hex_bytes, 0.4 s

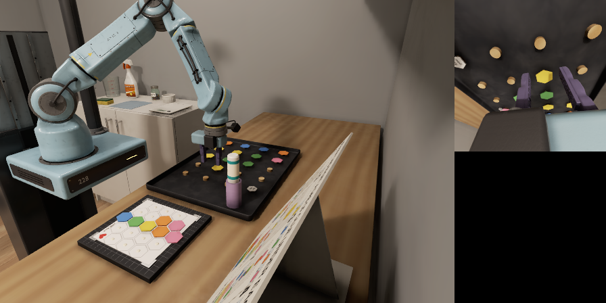R -37 345 745, 1 100 0, -88 1 47, 43. Base. Camera 1184, -1 39 92, 100 2 0

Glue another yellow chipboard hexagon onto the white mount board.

64D8378C2800800800677800800800
